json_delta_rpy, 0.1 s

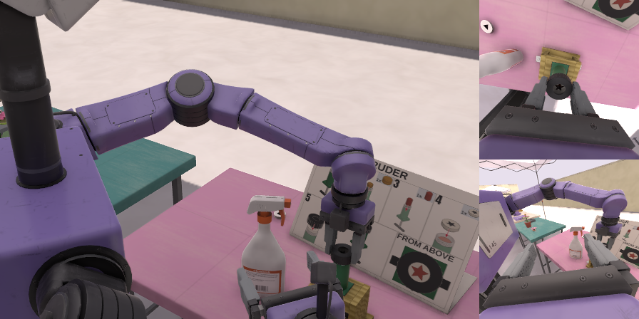R 334 -192 366, 14 99 -7, 99 -13 8, 94. L 588 10 184, 0 0 -100, 54 -84 0, 46. Base. Camera 44 -737 875, 34 81 -47, 92 -39 0

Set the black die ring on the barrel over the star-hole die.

{"left": {"rotation": {"roll": -0.1, "pitch": 0.1, "yaw": -11.3}, "grip": 0.38}}
